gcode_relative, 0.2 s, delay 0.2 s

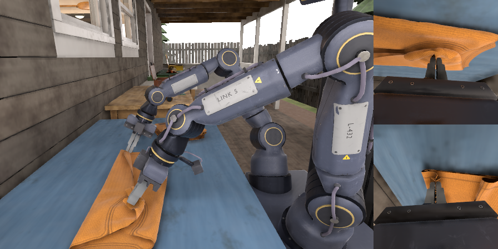R 598 -175 33, 46 15 -87, -88 4 -46, 2. L 521 166 46, 57 0 -82, 0 100 0, 3. Base. Camera 409 644 363, -3 -96 -28, -100 4 -2

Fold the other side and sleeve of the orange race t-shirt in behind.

T1 G91 G1 X-1.2 Y0.0 Z-0.4 A-0.1 B-0.2 C0.0 S1.3
T2 G91 G1 X-2.0 Y0.3 Z-0.7 A0.0 B0.0 C0.0 S0.7
